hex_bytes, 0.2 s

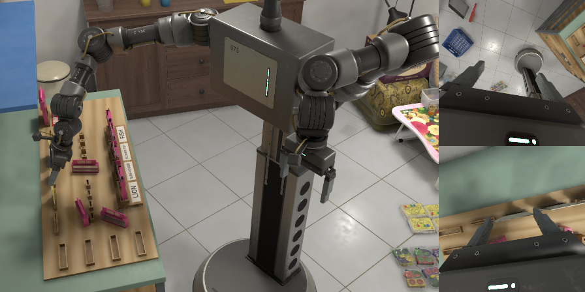R -571 1293 1447, -41 91 -11, -26 0 96, 86. L 217 867 945, 0 100 0, -70 0 71, 110. Base. Camera 1439, 1 62 78, 100 -2 0

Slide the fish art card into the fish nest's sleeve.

7F98967368008008003E1800800800800800800000800800800
